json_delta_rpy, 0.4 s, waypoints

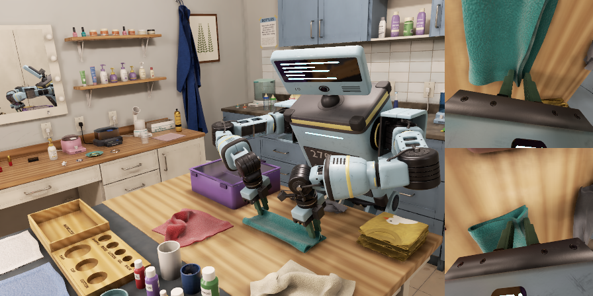R 452 -68 33, -32 0 -95, -95 0 32, 22. L 457 165 33, -31 1 -95, -95 0 31, 21. Base. Camera 1304 771 619, -61 -75 -27, -76 64 -7

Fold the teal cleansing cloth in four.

{"right": {"position": {"x": -6.0, "y": 0.0, "z": 2.0}, "rotation": {"roll": -0.1, "pitch": -2.4, "yaw": -0.1}, "grip": 0.32}, "left": {"position": {"x": -6.8, "y": 0.3, "z": 1.9}, "rotation": {"roll": -0.1, "pitch": -2.2, "yaw": 0.0}, "grip": 0.32}}
